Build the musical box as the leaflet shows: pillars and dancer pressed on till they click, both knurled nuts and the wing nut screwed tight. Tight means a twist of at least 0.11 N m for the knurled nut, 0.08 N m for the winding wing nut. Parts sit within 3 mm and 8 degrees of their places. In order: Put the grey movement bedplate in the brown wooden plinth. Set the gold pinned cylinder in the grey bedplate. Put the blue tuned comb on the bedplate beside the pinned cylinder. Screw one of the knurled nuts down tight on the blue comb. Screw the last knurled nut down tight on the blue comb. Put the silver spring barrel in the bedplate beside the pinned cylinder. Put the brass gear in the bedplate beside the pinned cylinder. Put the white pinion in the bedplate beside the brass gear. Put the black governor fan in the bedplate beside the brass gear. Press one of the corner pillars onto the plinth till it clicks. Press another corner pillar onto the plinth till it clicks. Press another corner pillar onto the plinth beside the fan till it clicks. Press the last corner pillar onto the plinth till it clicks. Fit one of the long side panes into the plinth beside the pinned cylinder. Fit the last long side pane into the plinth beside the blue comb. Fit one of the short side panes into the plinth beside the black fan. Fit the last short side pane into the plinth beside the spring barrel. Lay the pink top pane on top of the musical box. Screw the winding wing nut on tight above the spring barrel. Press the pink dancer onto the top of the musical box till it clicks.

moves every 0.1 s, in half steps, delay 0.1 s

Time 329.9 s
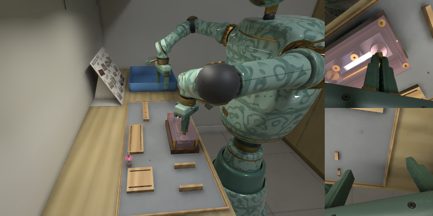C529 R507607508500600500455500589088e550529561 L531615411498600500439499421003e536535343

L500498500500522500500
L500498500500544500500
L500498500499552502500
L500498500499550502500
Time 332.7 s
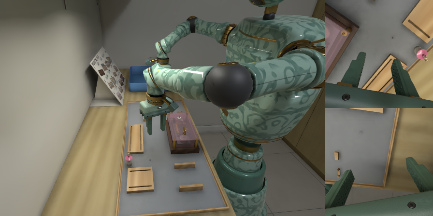C529 R506607508500600500455500589088e550529561 L499606394500600500414500449044e539533337

L413502455500468500500
L418512459499472502500
L427522462499478502500
L451538473499486502500
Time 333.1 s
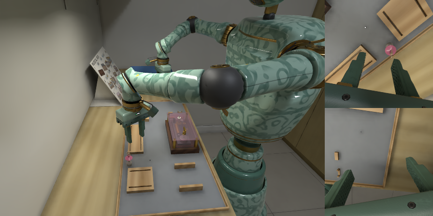C529 R506607508500600500455500589088e550529561 L481608384501600500428501431044e537536341

L479550489499492502500
L494546499
L500534500
L500516500
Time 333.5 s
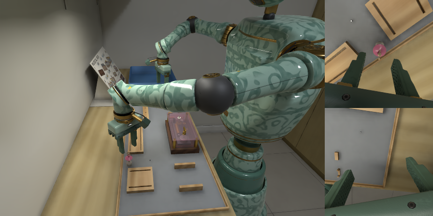C529 R506607508500600500455500589088e550529561 L476617382501600500431501427044e535543346

hold
L502500501
hold
hold
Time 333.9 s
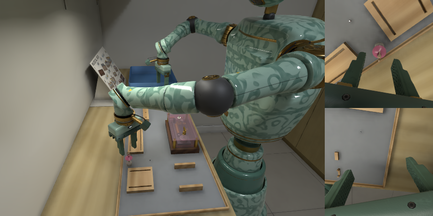C529 R506607508500600500455500589088e550529561 L476619382501600500431500427044e535544346

hold
L500518500
L500540500500498500500
L500554500
L500556500
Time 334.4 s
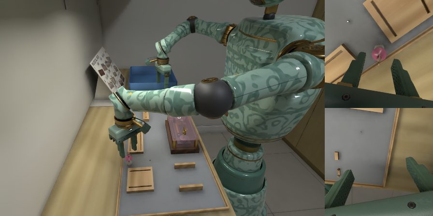C529 R507607508500600500455500589088e550529561 L476623382501600500432501427044e535547347

L503546499
L502530501
L500514500
L500504500
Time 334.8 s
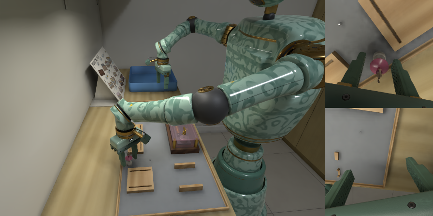C529 R506607508500600500455500589088e550529561 L476633382501600500432501427044e536553350

hold
L503498499500500500472
hold
hold
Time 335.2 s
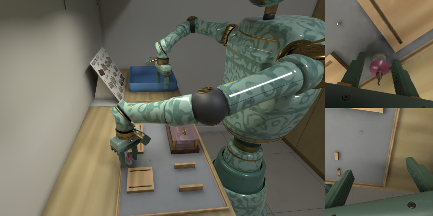C529 R506607508500600500455500589088e550529561 L476633382501600500432501427035e536553351

L500500500
hold
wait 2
L500480500
L500460500
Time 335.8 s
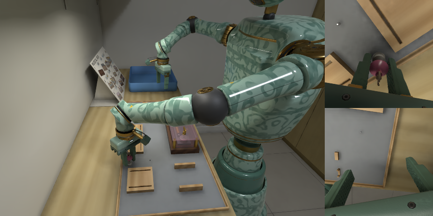C529 R506607508500600500455500589088e550529561 L476633382501600500432501427027e536553351

L500434500e498456481
L502416501e500446478
L507406508500504500500e500442478
L517410520500508500500
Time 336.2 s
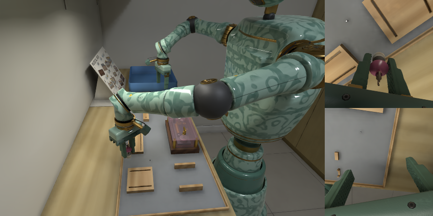C529 R506607508500600500455500589088e550529561 L476621382500600500432500427027e535545347

L537440543500516500500
L556472566501522498500
L567494576501528498500
L570500579501532498500
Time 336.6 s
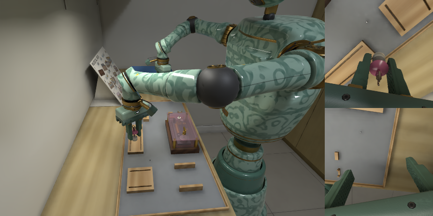C529 R507607508500600500455500589088e550529561 L483608390499600500424500435027e536537344

L568500579500532500500
L568500579500534500500
L570502579501536498500
L568502579501536498500
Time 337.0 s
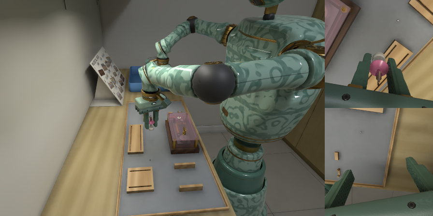C529 R506607508500600500455500589088e550529561 L498608407499600500411499455027e534536347

L566502578500534500500
L568500579500532500500
L567500576502530501500
L565500572503526499500
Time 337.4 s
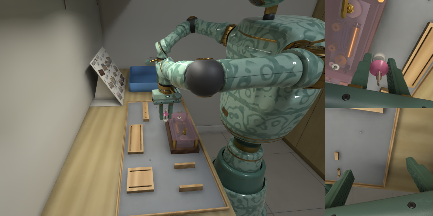C529 R506607508500600500455500589088e550529561 L512609424500600500402500479027e531536357

L556502563501522498500
L546502552500516500500
L534500539500510500500
L523498525500506500500
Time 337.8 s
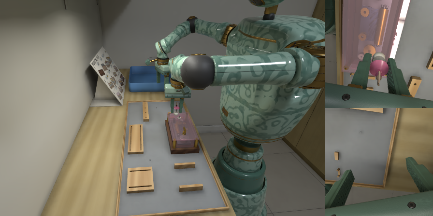C529 R506607508500600500455500589088e550529561 L524609438500600500400500495027e529537369

L512500513
hold
hold
hold
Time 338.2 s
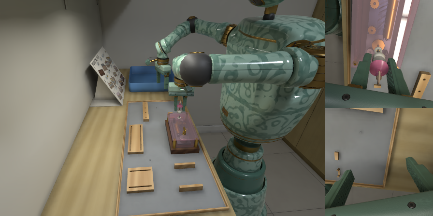C529 R506607508500600500455500589088e550529561 L527609442500600500400500498027e529537372

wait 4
L504502497
L504504497
L503508499
L502510501
L500510500
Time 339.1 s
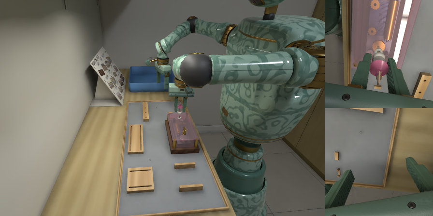C529 R506607508500600500455500589088e550529561 L527610442500600500400500498027e529538372

L500510500
L501510498
L502510501
L502510501
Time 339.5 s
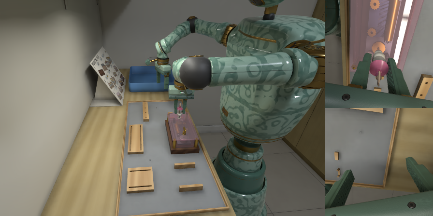C529 R506607508500600500455500589088e550529561 L527613442500600500400500498027e529539372

L502510501
L500510500
L501510498
L503508499
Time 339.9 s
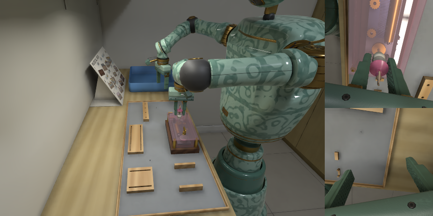C529 R506607508500600500455500589088e550529561 L527615442500600500400500498027e529541372

L502510501
L500514500
L501512498
L501506498
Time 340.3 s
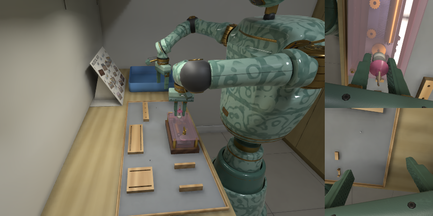C529 R507607508500600500455500589088e550529561 L527616442499600500400499498027e529542373

L501502498
hold
hold
L501502498500500500510
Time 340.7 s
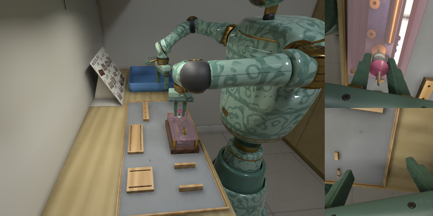C529 R507607508500600500455500589088e550529561 L527616442500600500400500498026e529542372

hold
hold
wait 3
L502478501
L502454501
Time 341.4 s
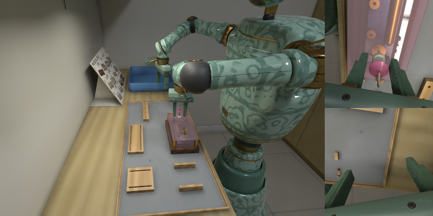C529 R506607508500600500455500589088e550529561 L527617442500600500400500498036e529542372

L501428498
L502412492
L507420463
L512442432
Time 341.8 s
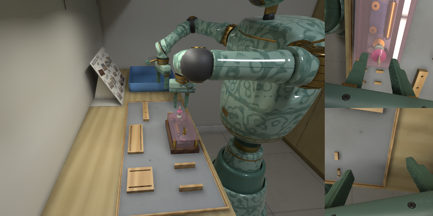C529 R506607508500600500455500589088e550529561 L528602441499600500400499498036e529532370

L517466408
L520484398499500497540
L520492407499500497540
L517494421498502499529
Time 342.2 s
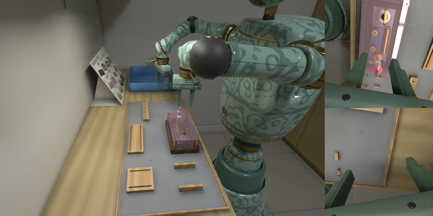C529 R506607508500600500455500589088e550529561 L531594423499600501400499498051e533524352

L512496444
L508498462
L505500480
hold
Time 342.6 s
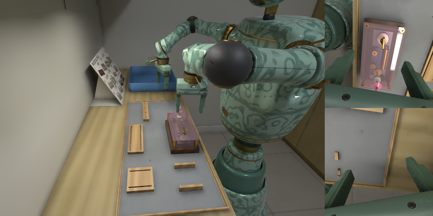C529 R507607508500600500455500589088e550529561 L534593411500600501400500499080e539524340

L501500498
hold
hold
hold
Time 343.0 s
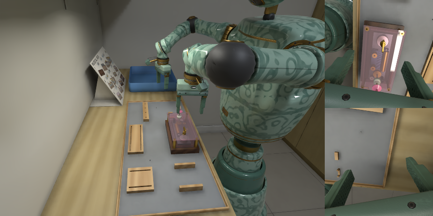C529 R506607508500600500455500589088e550529561 L534593410500600500400500499080e539524339

hold
hold
hold
hold
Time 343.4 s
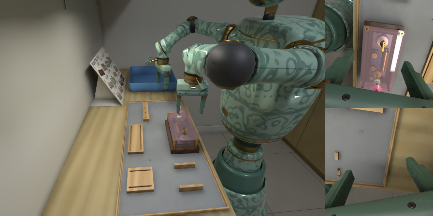C529 R506607508500600500455500589088e550529561 L534593410500600500400500499080e539524339

done
